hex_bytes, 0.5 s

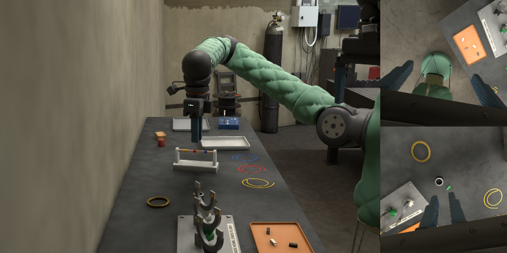R 19 342 1189, 0 100 0, 31 0 95, 20. L 348 161 810, 0 100 0, -72 0 70, 110. Camera 543, 0 25 97, 100 0 0

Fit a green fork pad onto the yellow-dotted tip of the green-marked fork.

72B831AAB8047FCC56D0C800800800800800800000
